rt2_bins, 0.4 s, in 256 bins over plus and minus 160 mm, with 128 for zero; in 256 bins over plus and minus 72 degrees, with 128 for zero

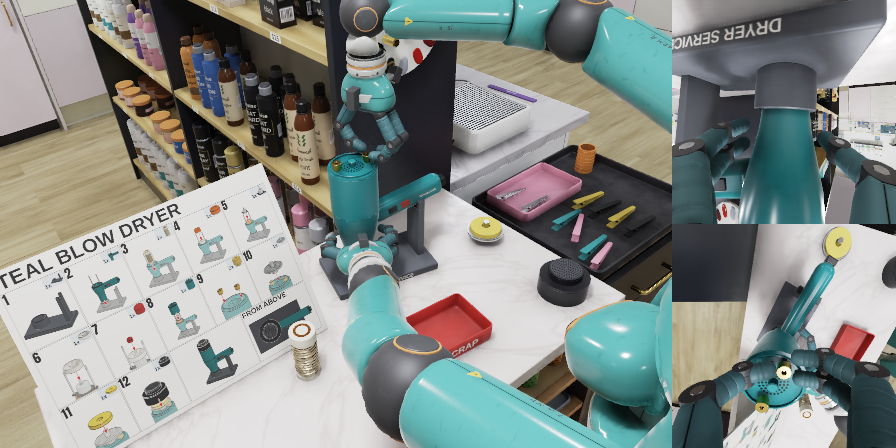R 553 -341 246, 1 0 -100, -98 19 -1, 14, tips 0 -16 130, 12 15 130, -12 16 131. L 571 -312 85, 50 -80 -34, 85 53 1, 74, tips 0 46 145, 12 -45 146, -12 -46 147. Base. Camera 197 410 735, 40 -69 -60, -89 -45 -8

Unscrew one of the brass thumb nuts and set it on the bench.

0 125 131 128 129 129 36 226 128 128 128 128 128 128 128 128 128 128 128 128 128 128 128 104 128 128 128 128 128 128 128 128 128 128 128 128
